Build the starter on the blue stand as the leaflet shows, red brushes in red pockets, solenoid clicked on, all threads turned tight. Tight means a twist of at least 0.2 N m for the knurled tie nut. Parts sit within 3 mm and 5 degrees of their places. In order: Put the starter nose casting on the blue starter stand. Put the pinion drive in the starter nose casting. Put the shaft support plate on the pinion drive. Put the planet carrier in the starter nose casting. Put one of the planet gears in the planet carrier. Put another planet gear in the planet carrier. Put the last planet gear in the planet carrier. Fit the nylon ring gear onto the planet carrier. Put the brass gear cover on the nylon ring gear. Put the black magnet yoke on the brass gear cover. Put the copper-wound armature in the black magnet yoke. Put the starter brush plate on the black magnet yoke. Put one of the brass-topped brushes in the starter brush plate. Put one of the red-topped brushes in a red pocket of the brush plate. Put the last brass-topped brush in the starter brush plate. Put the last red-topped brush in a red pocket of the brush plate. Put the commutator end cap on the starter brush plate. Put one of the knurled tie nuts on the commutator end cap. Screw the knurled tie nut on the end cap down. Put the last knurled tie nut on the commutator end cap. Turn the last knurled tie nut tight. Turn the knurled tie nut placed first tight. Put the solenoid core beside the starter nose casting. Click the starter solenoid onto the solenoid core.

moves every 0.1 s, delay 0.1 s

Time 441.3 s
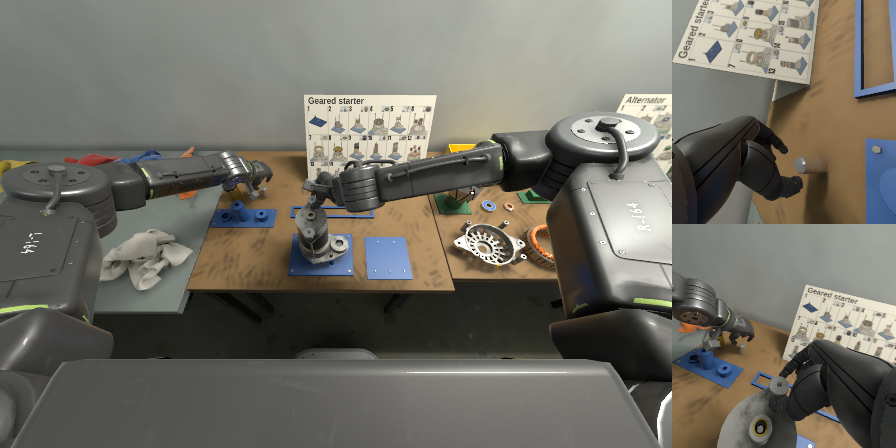C556 R484602337450587500502501600014t512522604i513560606m505538553r492535547l482534543e579546306 L435637385471593524438500422021t513484604i513437606m505463563r492466556l482467550e402559300 E500556

Ri499500500m500499507r500499506
Rm500500505r500499504l500499502
Rm500501504l500499502
Rt500500501i500499500m500500502r500500502l500499502
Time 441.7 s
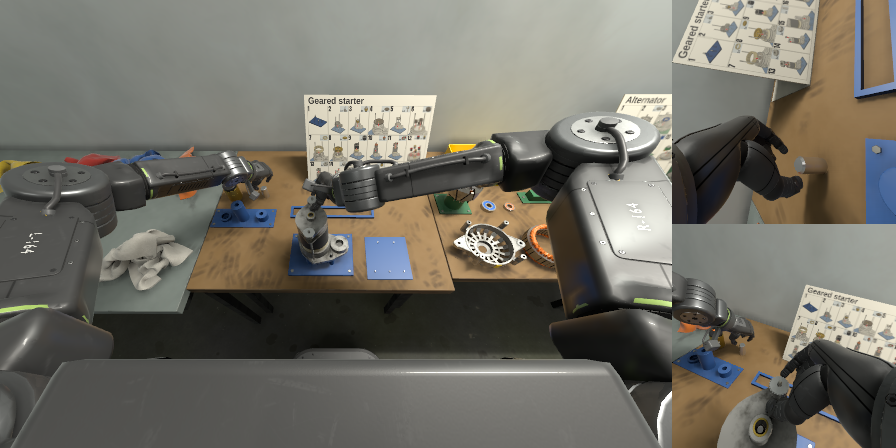C556 R484602337450587500502501600020t512517604i512563606m505536560r492534552l482533547e579546306 L435637385471593524438500422021t513484604i513437606m505463563r492466556l482467550e402559300 E500556

Rm500500502
Rr500500502
R500500500501493500500l500500501
R500501502501480499500
R501502503500468499500e510483495
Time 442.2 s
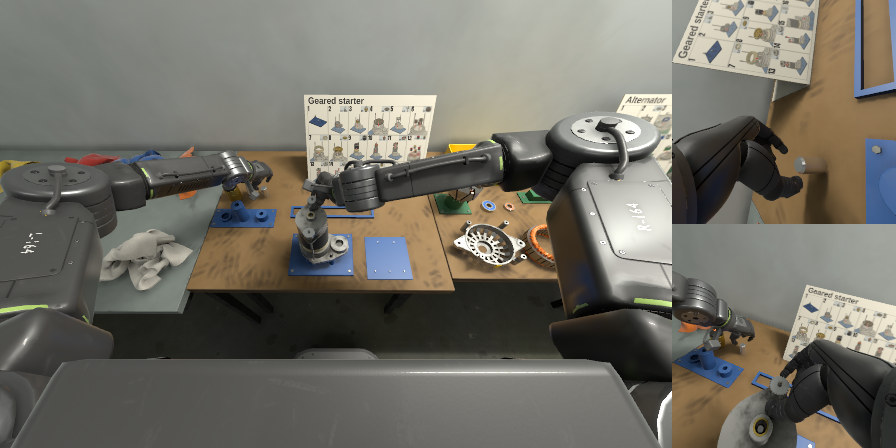C556 R484602337450587500500500600020t512516605i513562606m505536562r492533555l482532549e579546306 L435637385471593524438500422021t513484604i513437606m505463563r492466556l482467550e402559300 E500556

R501502503500462500500l500501501
R501500503500469501500e496470499
R501498503t493499500
R501499502501493501500t493499499
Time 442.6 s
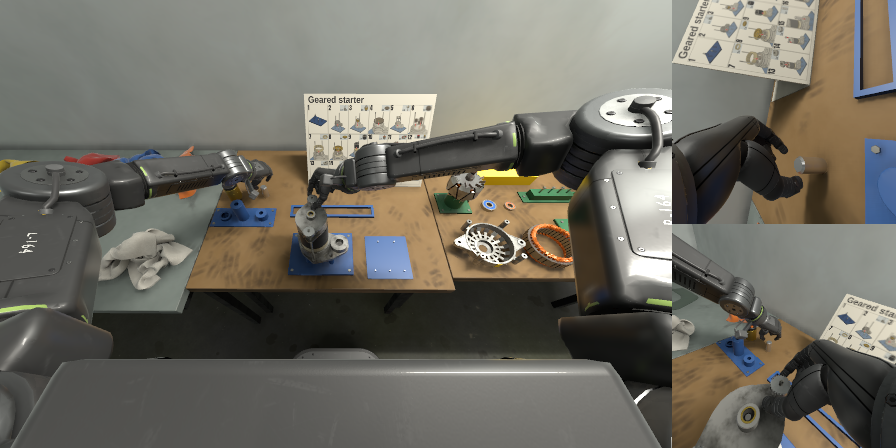C556 R483602338455587480461501592019t517518605i513562606m505536562r492534555l482533550e580538305 L435636385471593524437500422021t513484604i513437606m505463563r492466556l482467550e402558300 E500556

Rt494500499
Rt495500499
hold
Rt495500500
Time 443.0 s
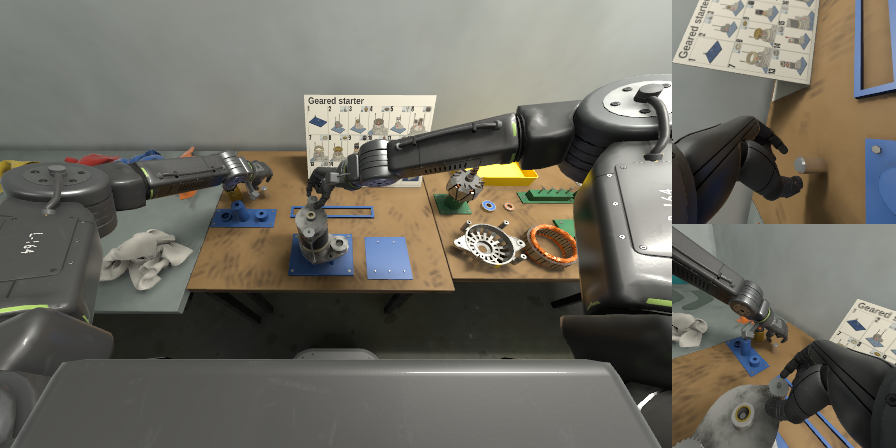C556 R484602338455587478456500590020t513517604i513562606m505536562r492534555l482533550e580536305 L435637385471593524438500422021t513484604i513437606m505463563r492466556l482467550e402559300 E500556

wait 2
R501500498t498502500i500496500
R502500498500501500500t499504500i500494500
Rt500504500i500494500
Rt500504500i500494500
Rt500504500i500498500
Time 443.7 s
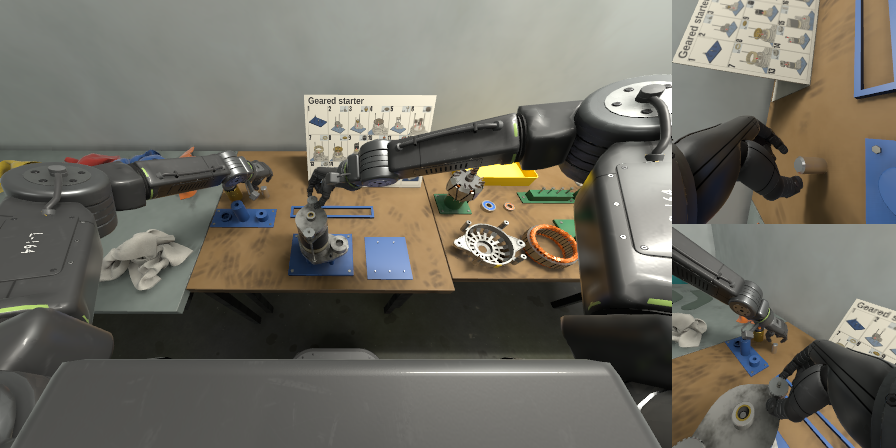C556 R484602338455587478456500590015t513519604i513558606m505536562r492534555l482533550e580536305 L435637385471593524437500422021t513484604i513437606m505463563r492466556l482467550e402559300 E500556

R500500498500501500500t499504500
R500501497500507500500t499500500i500496499
R500501497500513500500t501516495i503479493m500500499r500500499l501500499
R500501497501518500500t504532486i507465482m500500497r500500498l501500498
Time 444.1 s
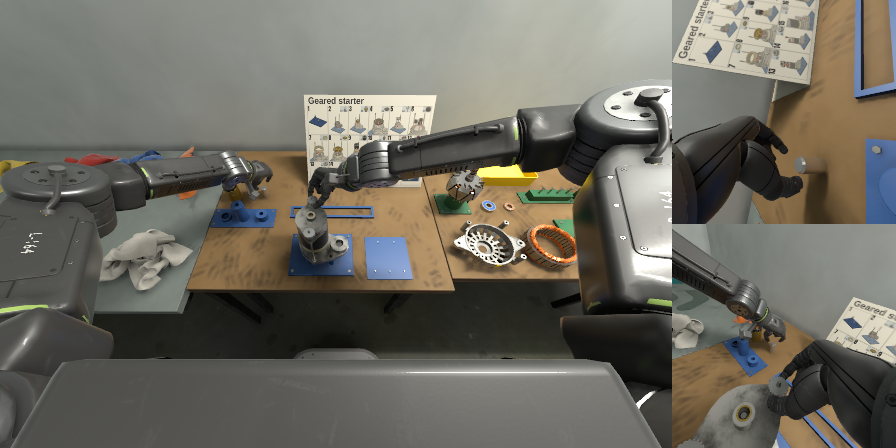C556 R484602338454587480460500592013t513522605i512557606m505536562r492534555l482533550e581537305 L435637385471593524438500422021t513484604i513437606m505463563r492466556l482467550e402559300 E500556

R500500497501519500500t506541477i510457472r500500497
R501500497501520501500m500500497l500500498
R501500497500520501500m500500497r500500498l500500498e494513503
R501500498500521501500i510457471r500500498
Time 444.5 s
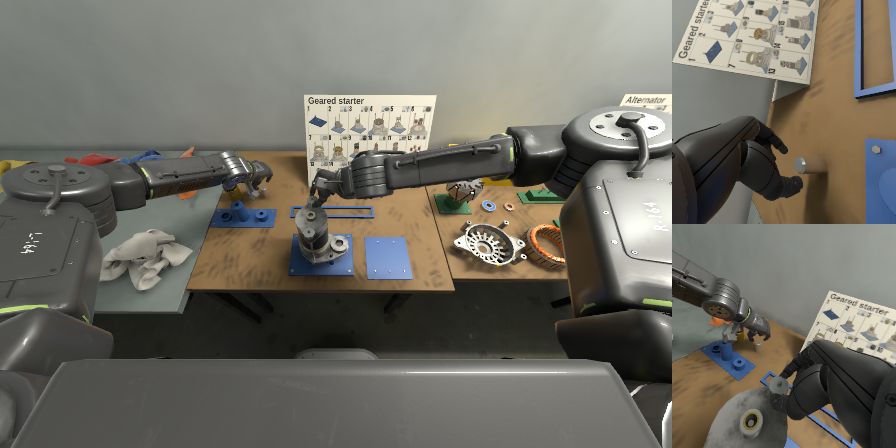C556 R484602338451587491482500598009t511525603i513556606m505536559r492533552l482533548e582544305 L435637385471593524438500422021t513484604i513437606m505463563r492466556l482467550e402559300 E500556

R500500499501520500500m500500497r500500498l501500498
R500500499501514500500
Rm500500497r500500498l500501498
R501500500
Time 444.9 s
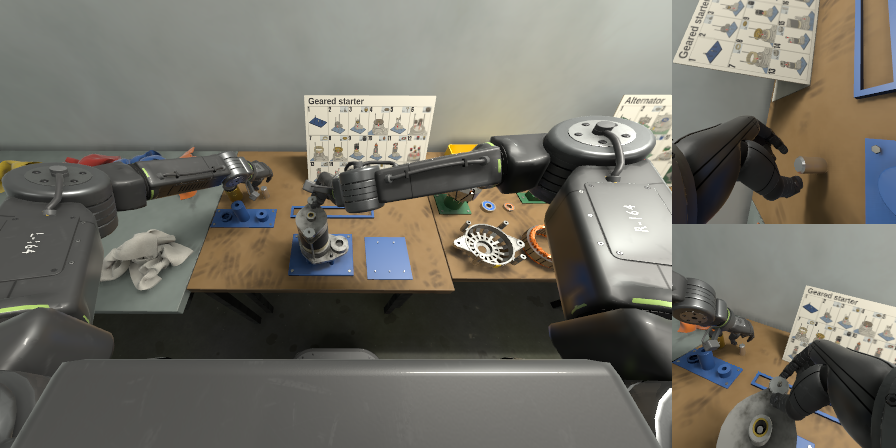C556 R484603338450587502502500600009t511525603i513556605m505536556r492533550l483533546e579548306 L435637385471593524437500422021t513484604i513437606m505463563r492466556l482467550e402559300 E500556

hold
Rm500501498r500501498l500501498
R501500499500500500500
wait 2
Rt509537478r499501500
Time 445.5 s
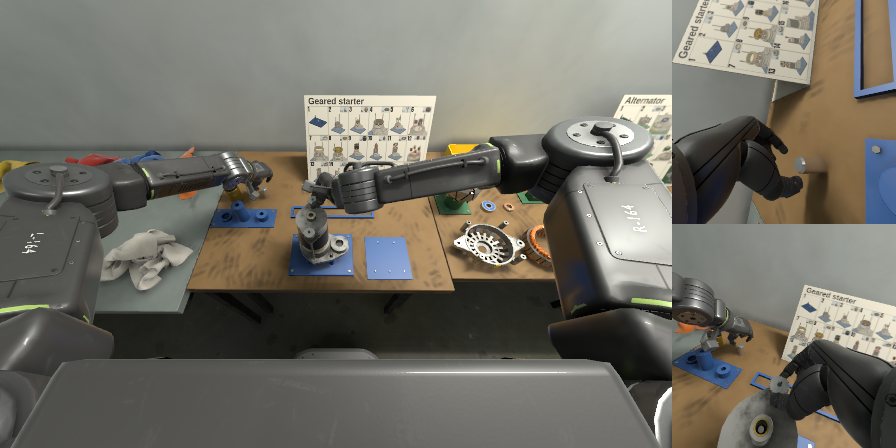C556 R484603337450587501503500600009t511526603i513557605m505537553r492534548l482535543e579548306 L435637385471593524437500422021t513484604i513437606m505463563r492466556l482467550e403559300 E500556

Rt507533483i508461478
Rt503515495i503481494r500501500
Rt499500500i500501500r501499500
Rt499499500
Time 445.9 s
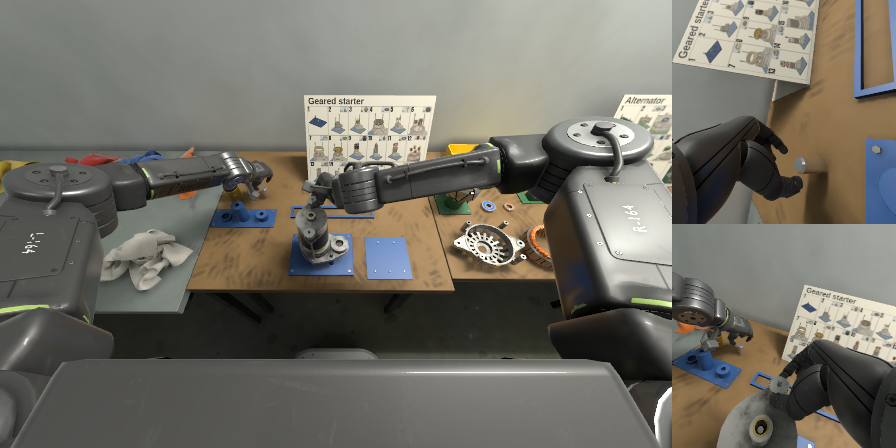C556 R484603337450587502503500600010t512525604i513557606m505537553r492535547l482535543e579548306 L435637385471593524438500422021t513484604i513437606m505463563r492466556l482467550e402559300 E500556

Rt499499500i499502500
Rt500499500i500502500
Rt499496500i500504500m500500501
Rt500493500i500505499m500499504r499500503l500499501
Rt500492501i500502500m500500505r499499503l500498504
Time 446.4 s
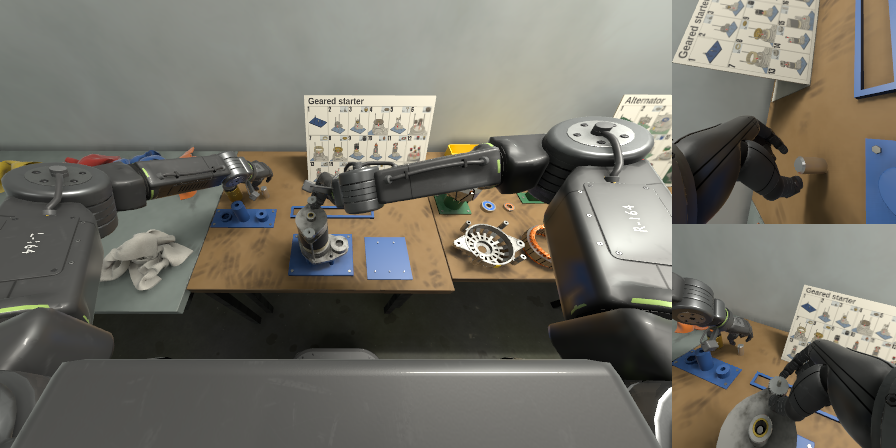C556 R484603337450587502503500600014t512522604i513560606m505537553r493534548l482535543e579548306 L435637385471593524438500422021t513484604i513437606m505463563r492466556l482467550e402559300 E500556

Rt501492501m500500505r499500506
Ri500499500m500500505r500500504l501498503
Ri500499500m500500504l500500504
R500499499m500500503r500500502
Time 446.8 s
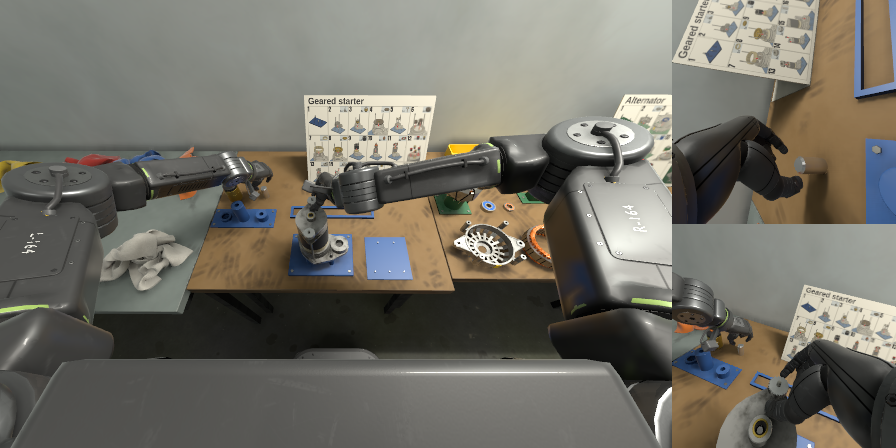C556 R484603337450587502503500600022t513515604i513563606m505537559r492533553l482533547e579548306 L435637385471593524438500422021t513484604i513437606m505463563r492466556l482467550e402559300 E500556

Rm500500502
R500499499500499500500t499499500
R500500500500488500500t499501500r500500501
R500501502500473500500t499503500
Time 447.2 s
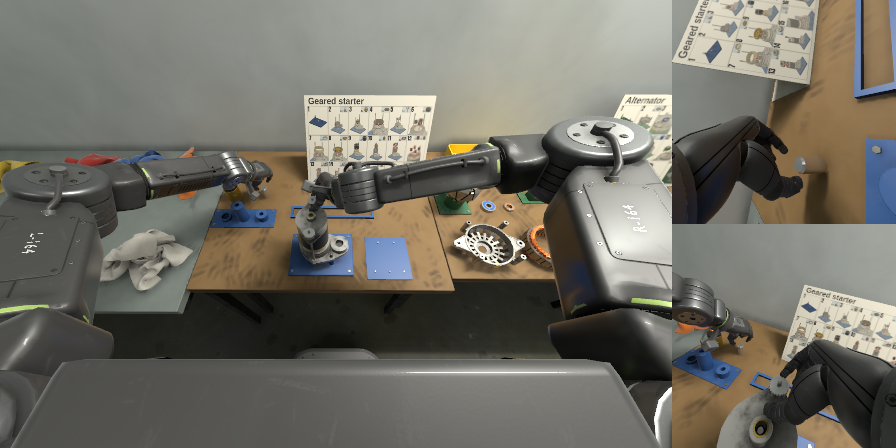C556 R484603337450587501503500600023t513514604i513562605m505537562r492533555l482533550e578548306 L435637385471593524438500422021t513484604i513437606m505463563r492466556l482467550e402559300 E500556

R501501502500461500500e510475495
R501501502500456500500t498503500
R502499504501467501500t495502500
Rt493500500
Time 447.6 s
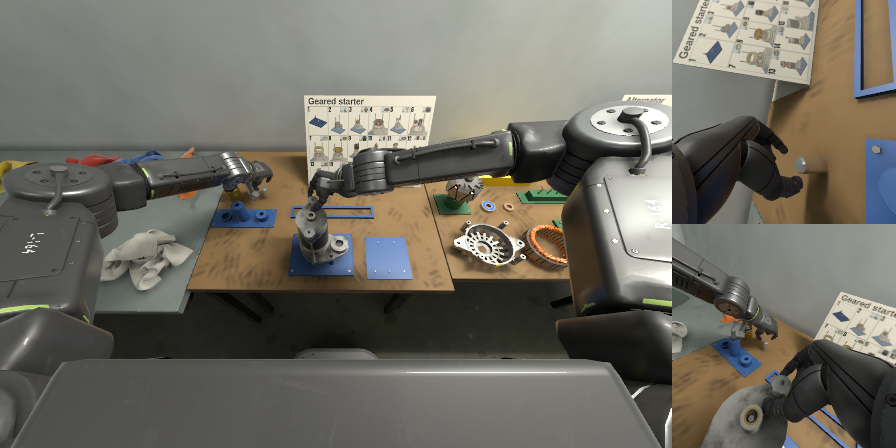C556 R483604337455587481464502593019t518518604i513562605m505537562r492533555l482533550e581540305 L435637385471593524437500422021t513484604i513437606m505463563r492466556l482467550e402559300 E500556

Rt493500500
R501499500t494500500
hold
Rt495499500
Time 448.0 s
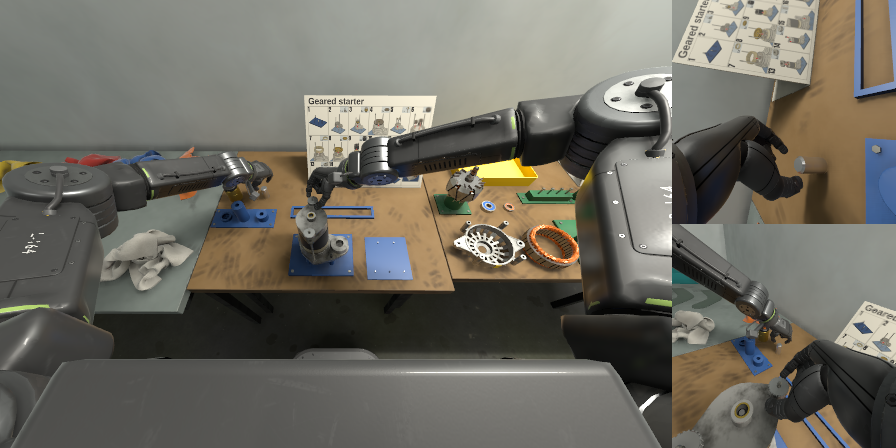C556 R484603338457587475450500587019t513518604i513562605m505537562r492533555l482533550e579535305 L435638385471593524438500422021t513484604i513437606m505463563r492466556l482467550e402559300 E500556

hold
hold
R501501498500499501500t499505500i500495500
Rt500505500
Rt501505500i500494500
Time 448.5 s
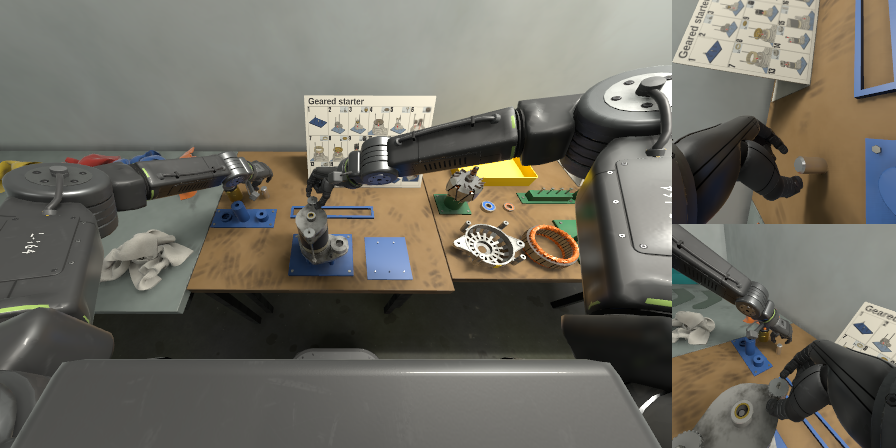C556 R484603338457586475450500587017t512519605i513560606m505537562r492533555l482533550e579534305 L435637385471593524438500422021t513484604i513437606m505463563r492466556l482467550e402559300 E500556

Rt500506500i500494500
Rt500505500i500499500
R500501498500501500500t500507498i501492498
R500502497500508500500t501522492i503478492m500500498r500501498l501500499
R500502497500515500500t503534484i506466483m500500497r500500497l501500498
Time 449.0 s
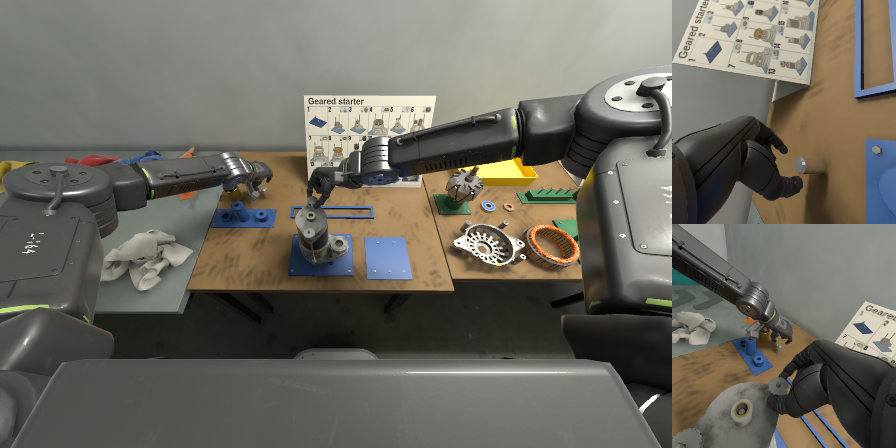C556 R484603338456586475450500587012t513522605i513557606m505537562r492533555l482533550e579534305 L435637385471593524437500422021t513484604i513437606m505463563r492466556l482467550e402559300 E500556

R501501497500521500500t504536481i507463479
R501501498501523500500t505536482i508463479m500500497r500500498l501500498e504524500
R500501498501523500500r500500498l500500498
R500501498501523500500i507462478m500500497r500500498
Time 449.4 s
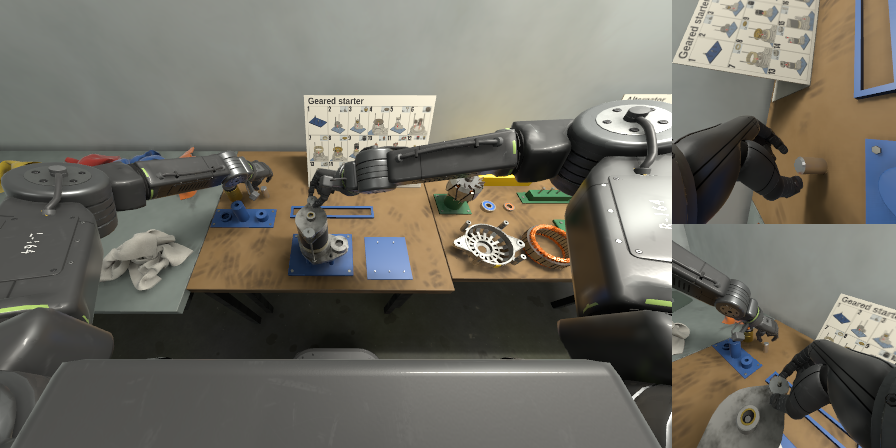C556 R484602338452587486472500596009t511525604i514556606m505537558r492534552l483533547e582542305 L435637385471593524437500422021t513484604i513437606m505463563r492466556l482467550e402558300 E500556

R500501498500524500500r500500498l500500498
R500501498501523501500
R500501499501516501500t508535482m500500498r500500498l500501498
hold
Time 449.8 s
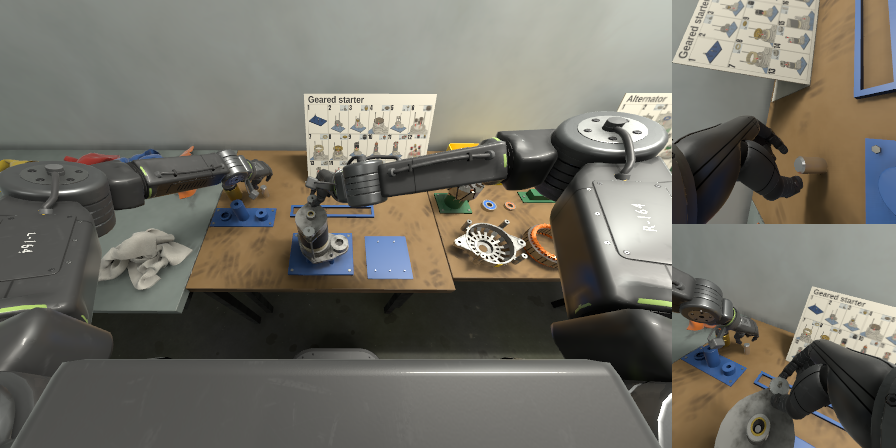C556 R484601338450587499499500600009t510525604i513556606m505537556r492533550l482533545e580546306 L435636385471593524437500422021t513484604i513437606m505463563r492466556l482467550e402558300 E500556

hold
Rt509535482m500501498r500501499l500501499
hold
R500500499500500500500
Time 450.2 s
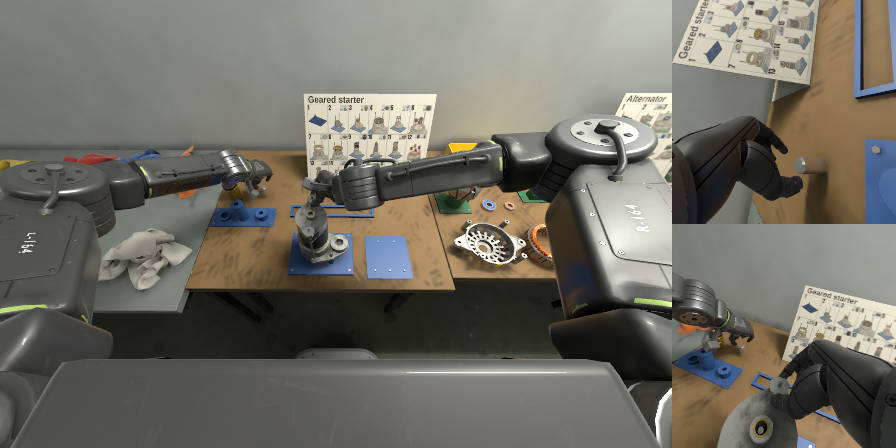C556 R484601338450586501502500600009t511525604i513556605m505537554r492534548l482534544e579547306 L435636385471593524438500422021t513484604i513437606m505463563r492466556l482467550e402558300 E500556

hold
Rt509535482r499501499l500500499
hold
R500499499500500500500
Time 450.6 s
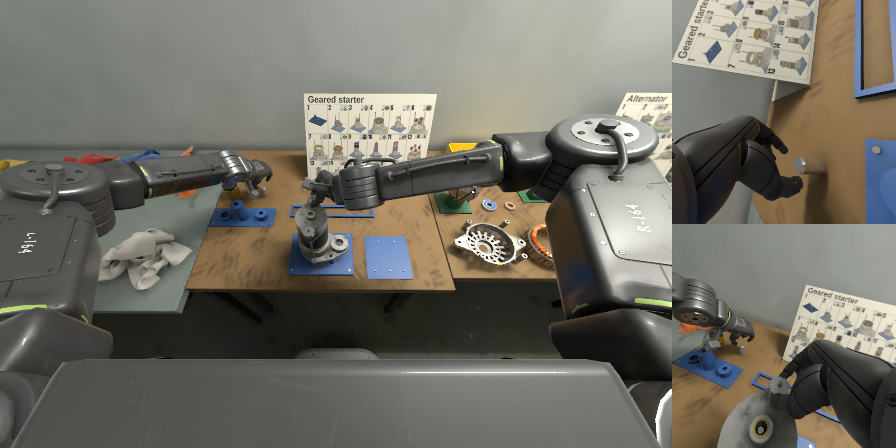C556 R484601337450586501502500600009t511525604i513556605m505538553r492535548l482535543e579547306 L435636385471593524437500422021t513484604i513437606m505463563r492466556l482467550e402558300 E500556

hold
hold
hold
Rt508534483i507464480r500501500
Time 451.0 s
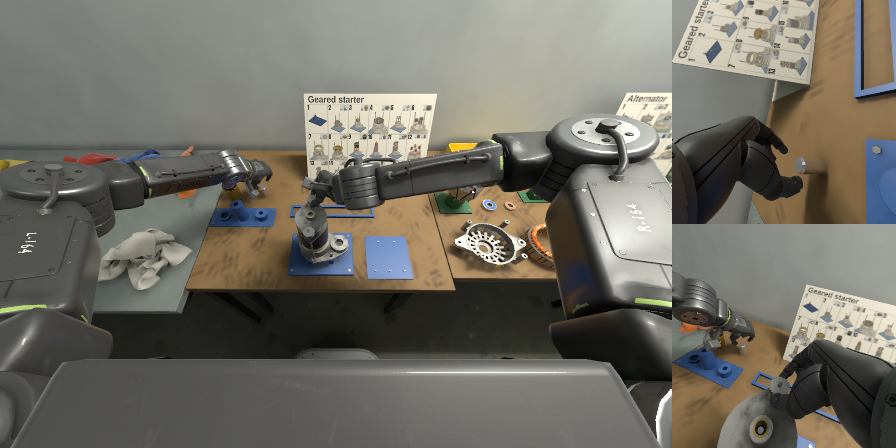C556 R483601337450587500502501600010t511525604i513556605m505538553r491535547l481535543e579547306 L435636385471593524437500422021t513484604i513437606m505463563r492466556l482467550e402558299 E500556

Rt504518494i503481493
Rt500499500i500500501r500499500
Ri500501500r500499500
Rt500499500i500502500
Rt501499500i500501499
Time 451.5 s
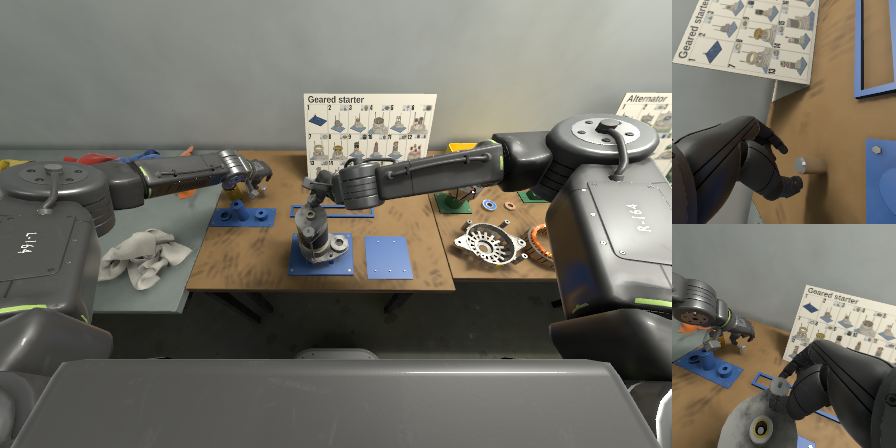C556 R483601337450586500502501600013t511523604i513558606m505538553r491535547l481535543e579547306 L435636385471593524438500422021t513484604i513437606m505463563r492466556l482467550e402558299 E500556

Rt501497500i500503500
Rt501493500i500505500m500499504r500500502l500500501
Rt501494500i500504500m500499506r500499505l501499504
Rt501497500i500501499m500499506l500499503
Rm500500505l501499505
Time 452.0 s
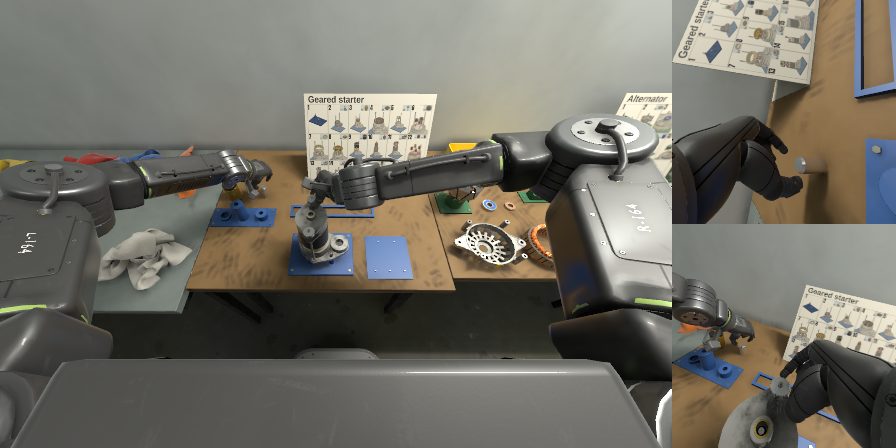C556 R483601337450587500502501600020t512517604i513563606m505537556r491534549l482534544e579547306 L435636385471593524438500422021t513484604i513437606m505463563r492466556l482467550e402558299 E500556

Ri500499500m500500504r500500502
Rr500500502l501499503
Rl500499502
Rr500500502l500500501
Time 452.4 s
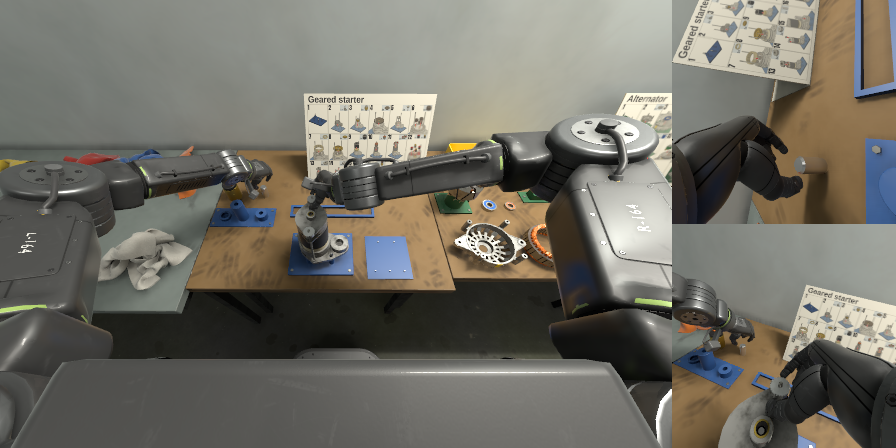C556 R483601337450587500502501600020t512517604i513562605m505537562r491534554l482533549e579547306 L435636385471593524438500422021t513484604i513437606m505463563r492466556l482467550e402558299 E500556

R501500500501491500500l500500501
R501502501501477500500
R501502502500464500500e510479495
R501502501499456500500
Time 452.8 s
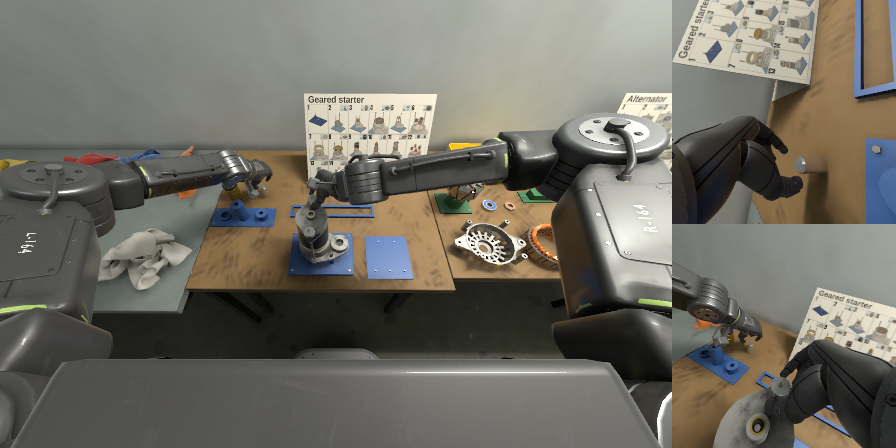C556 R483602337451587493485500599020t515517604i513562605m505537562r491534555l482533550e580546305 L435636385471593524437500422021t513484604i513437606m505463563r492466556l482467550e402558300 E500556

R501499503500465501500
R501498504502480502500t494497501
R501498503t494497501
Rt494498500
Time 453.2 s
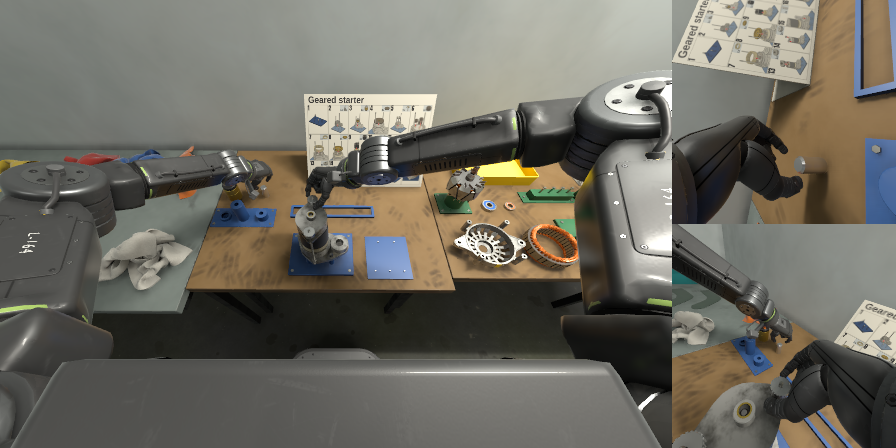C556 R483602338456586475450500587020t515517605i513562605m505537562r491534555l482533550e580535305 L435637385471593524438500422021t513484604i513437606m505463563r492466556l482467550e402558300 E500556

Rt494499500
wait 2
R501501499t498504500i500496500
Rt500506500i500495500
Ri500495500
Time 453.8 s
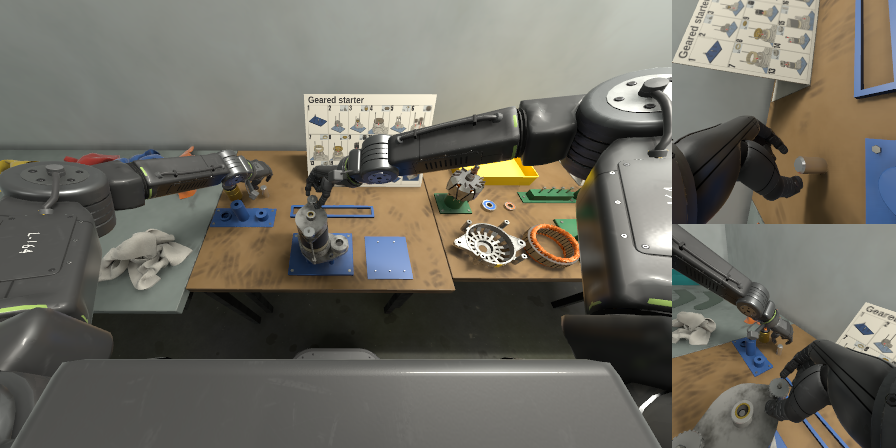C556 R483602338456586475450499586020t513516605i513561605m505537562r491534555l482533550e579535305 L435636385471593524438500422021t513484604i513437606m505463563r492466556l482467550e402558300 E500556

Rt500507500i500495500
R501501499t499506500i500495500
R501501498499502499500t499502499i500499499
R501502497499508499500t500516495i502485495m500500499r500500499l500500499
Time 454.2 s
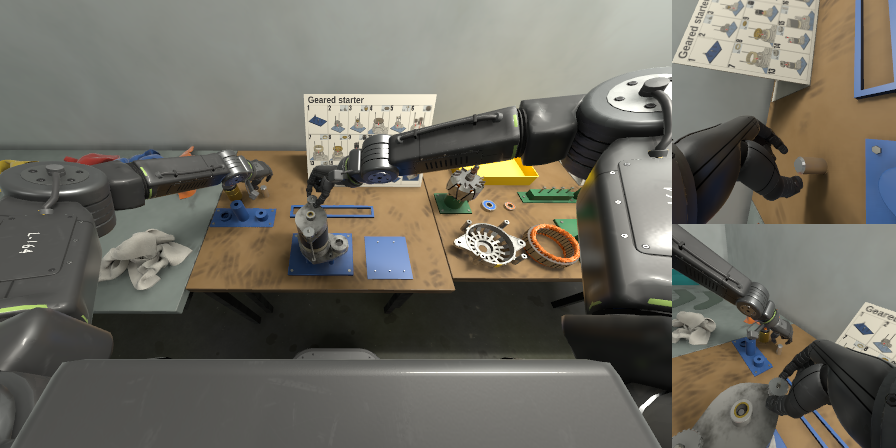C556 R484602338456586475450499586013t514521605i513557606m506537562r491534555l482533550e579535305 L435636385471593524438500422021t513484604i513437606m505463563r492466556l482467550e402558300 E500556

R501502497500515499500t502529488i505472488m500500497r500500498l501500498
R501501497500521500500t504537481i507463480
R501501497501523501500m500500497r500500498l501500498e505523500
R501501498501524501500m500500497r500500498l501500498
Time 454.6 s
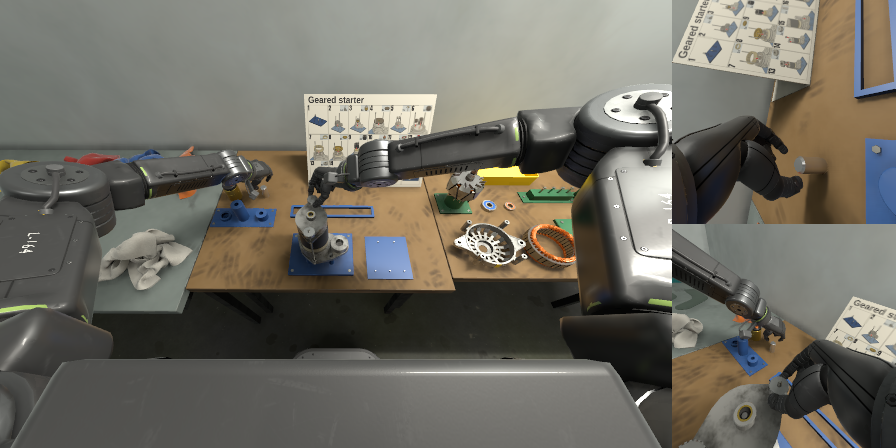C556 R484602338454587481462501593009t513524604i512556605m506537560r492534554l482533549e581539304 L435636385471593524437500422021t513484604i513437606m505463563r492466556l482467550e402558300 E500556

R501501498501524500500r500500498
R501501498500524500500t506534483i506462479m500500497r500500498l500500498
R501501499500522500500
R501501499501516501500t508533483i506462479m500500497r500500498l500500498
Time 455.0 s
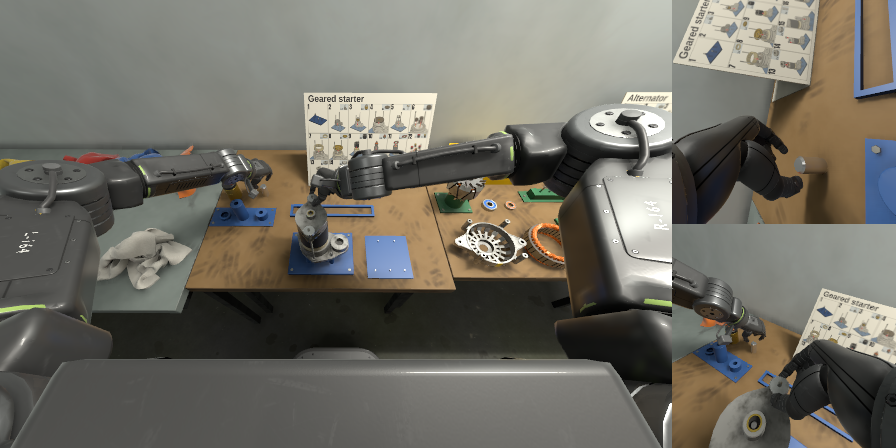C556 R484601338451587494490501599008t510526603i514557605m506537557r492533551l483533547e581544305 L435635385471593524437500422021t513484604i513437606m505463563r492466556l482467550e402558300 E500556

hold
Rt510533483i506462478m500500498r500501498l500501498
hold
hold
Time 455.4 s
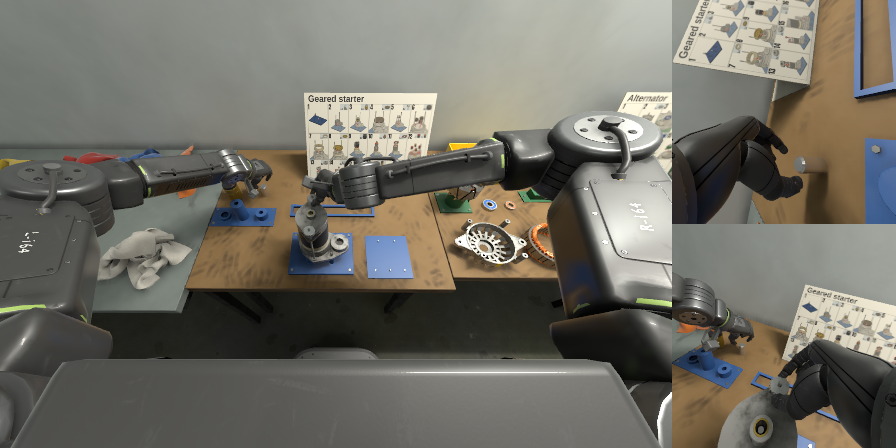C556 R484601338450587501503500600008t509526603i514557606m506537554r492534549l482533545e579546306 L435635385471593524437500422021t513484604i513437606m505463563r492466556l482467550e402558300 E500556

R501499499500500500500
Rt510534483i507463479m500501499r500501499l500501499
hold
hold
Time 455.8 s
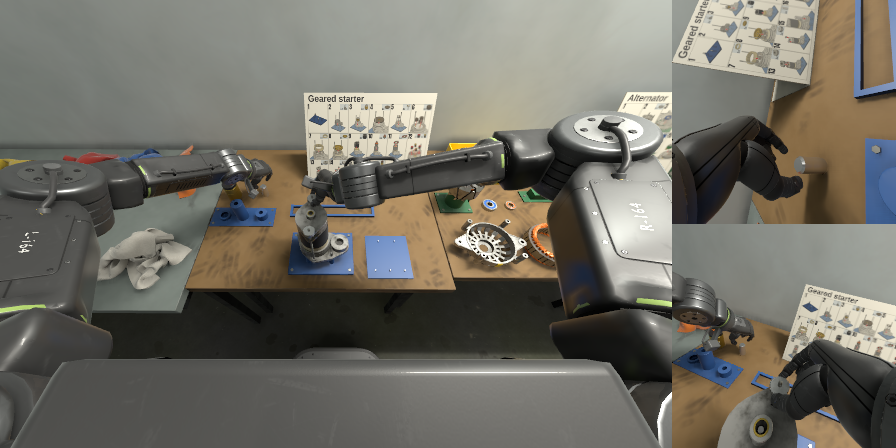C556 R484601337450587500502501600009t510525604i514556605m506537553r492534548l482534544e579546306 L435636385471593524437500422021t513484604i513437606m505463563r492466556l482467550e402558300 E500556

Rt506522491i503475490
Rt501504499i501496499
Rt499499500i499501500
Rt498499500i492503500
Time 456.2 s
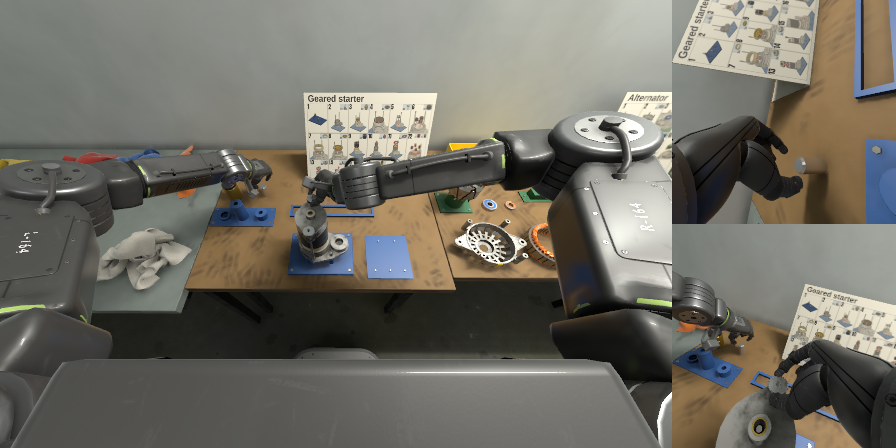C556 R484601337450587500502501600009t512525604i522556606m506538552r492535548l482535543e579546306 L435635385471593524437500422021t513484604i513437606m505463563r492466556l482467550e402558299 E500556

Rt499499500i497502500
R501500499t500498500i499502500
Rt501493500i498505500m500499503r500499502l500499502
Rt502492500i498504499m500500505r500499504l500499503
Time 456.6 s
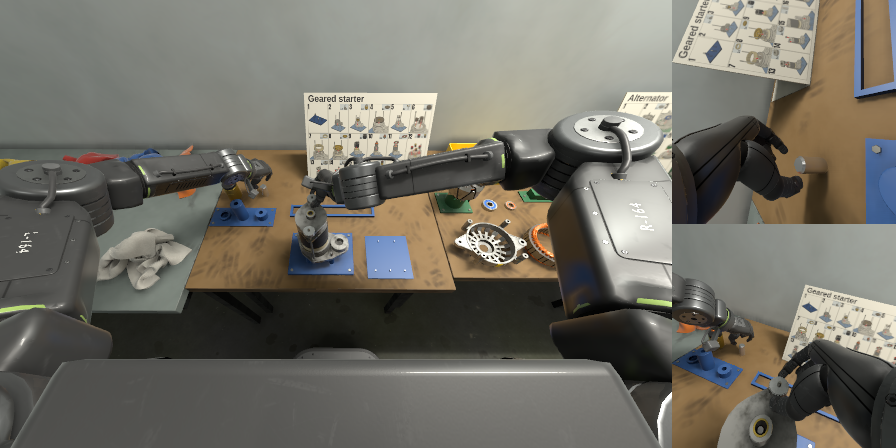C556 R484601337450587501503500600014t510522604i515560606m506538552r492535548l482535543e579546306 L435635385471593524438500422021t513484604i513437606m505463563r492466556l482467550e402558299 E500556

Rt502493500i498501499m500500505r500499503l501498504
Rm500500505r500500505l501499504
Rt501500500m500500504r500500504l500500503
Rt500502500m500499504l500500502
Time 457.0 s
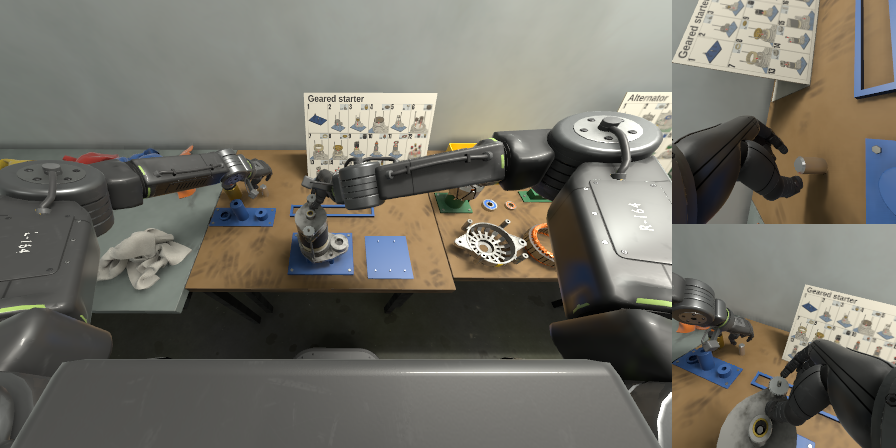C556 R484601337450587501503501600022t512515604i512562605m506537558r492534552l482533547e579546306 L435635385471593524437500422021t513484604i513437606m505463563r492466556l482467550e402558299 E500556

hold
Rr500500501l500500501
R501500500500496500500l500500501
R501501501500483500500
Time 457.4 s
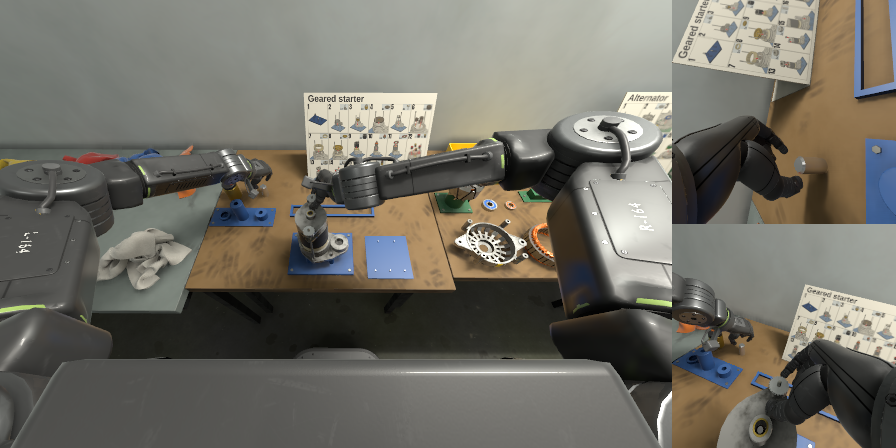C556 R484601337450587501502501600020t513517604i512562605m506536562r492534555l482533549e579546306 L435635385471593524437500422021t513484604i513437606m505463563r492466556l482467550e402558299 E500556

R501501502500471500500e510486495
R501501502500463500500
R501500503501466501500
R501499503501478501500t496499501
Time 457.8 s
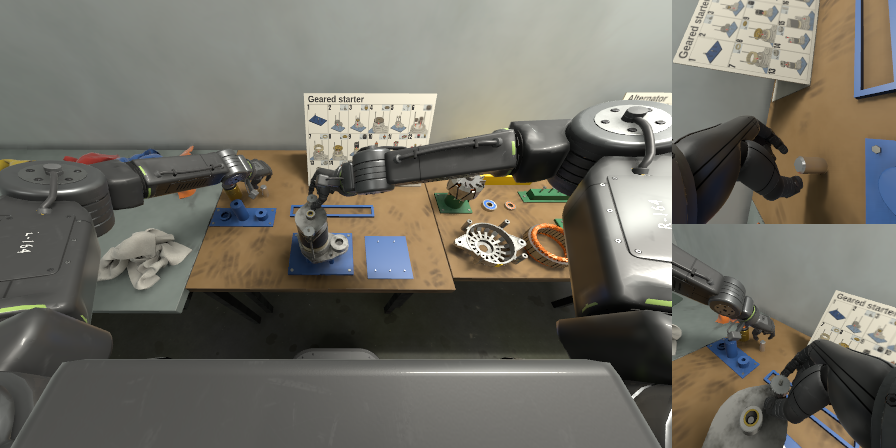C556 R483602337453587483469501595019t516518604i512562605m506536562r492534555l482533550e581542305 L435636385471593524438500422021t513484604i513437606m505463563r492466556l482467550e402558300 E500556

Rt495499501
Rt495499501
hold
Rt495499500
